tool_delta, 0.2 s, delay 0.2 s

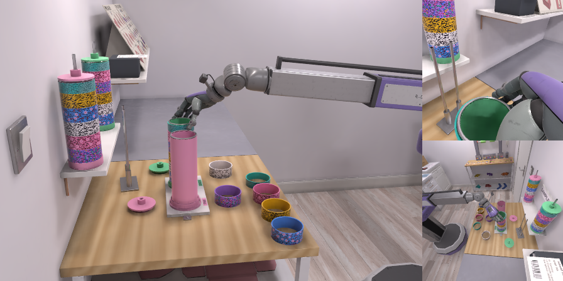R -93 374 1212, -49 83 -26, -51 -3 86, 84, tips 15 -1 122, 21 98 121, 4 97 123, -13 92 120, -28 92 103. Base. Camera 611, 0 34 94, 100 0 0

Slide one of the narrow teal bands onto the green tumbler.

R500500500500500500506t500496500i500503499m500503500r500505500l499504498 B500500500
